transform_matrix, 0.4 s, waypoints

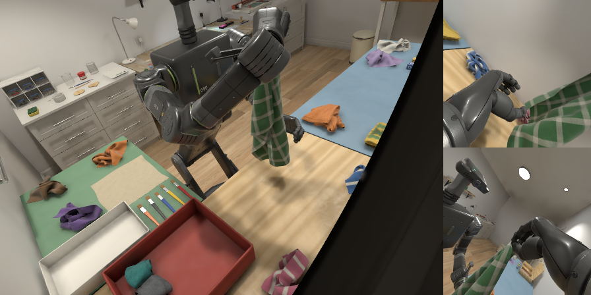R 414 -54 1393, -43 63 -65, -37 53 76, 0, tips 16 46 122, 23 58 125, 4 57 125, -13 51 122, -28 54 109. L 391 59 1010, 51 -86 6, -86 -51 -1, 44, tips 15 -17 124, 21 -76 125, 4 -77 125, -13 -78 121, -28 -79 109. Base. Camera 843 -561 1619, -63 44 -64, 68 72 -17
right matrix: -0.823 -0.367 -0.434 0.414 -0.568 0.532 0.627 -0.054 0.001 0.763 -0.647 1.393; gripper: 0.000; thumb: 0.016 0.046 0.122; index: 0.023 0.058 0.125; middle: 0.004 0.057 0.125; ring: -0.013 0.051 0.122; little: -0.028 0.054 0.109
left matrix: -0.035 -0.860 0.510 0.391 0.049 -0.511 -0.858 0.059 0.998 -0.005 0.060 1.010; gripper: 0.044; thumb: 0.015 -0.017 0.124; index: 0.021 -0.076 0.125; middle: 0.004 -0.077 0.125; ring: -0.013 -0.078 0.121; little: -0.028 -0.079 0.109
base: 0.000 0.000 0.000

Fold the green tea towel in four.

right matrix: -0.823 -0.367 -0.434 0.414 -0.568 0.533 0.627 -0.054 0.000 0.763 -0.647 1.393; gripper: 0.001; thumb: 0.017 0.061 0.114; index: 0.021 0.044 0.120; middle: 0.004 0.051 0.122
left matrix: -0.036 -0.852 0.521 0.411 0.064 -0.523 -0.850 0.024 0.997 0.002 0.073 1.013; gripper: 0.045; index: 0.021 -0.077 0.125; ring: -0.013 -0.077 0.121
